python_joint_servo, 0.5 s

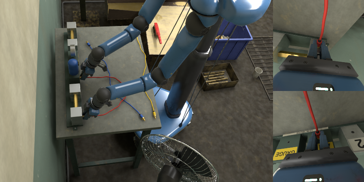R joints -32 26 61 -13 -67 35, 604 55 55, 41 0 -91, 0 100 0, 14. L joints 14 14 79 6 -68 -15, 606 325 54, 44 0 -90, 0 100 0, 15. Torso joints 804. Base. Camera 595 1067 1439, -18 -53 -83, -98 16 11
right.servo_j([-0.558, 0.458, 1.071, -0.235, -1.173, 0.609])
right.gripper.move(0.014)
left.servo_j([0.247, 0.240, 1.386, 0.111, -1.186, -0.266])
left.gripper.move(0.015)
torso.move(0.804)
base.move(0.000, 0.000, 0.000)

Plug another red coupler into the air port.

right.servo_j([-0.561, 0.449, 1.089, -0.238, -1.183, 0.611])
right.gripper.move(0.000)
left.servo_j([0.247, 0.234, 1.395, 0.111, -1.188, -0.265])
left.gripper.move(0.030)
base.move(-0.001, 0.000, 0.001)
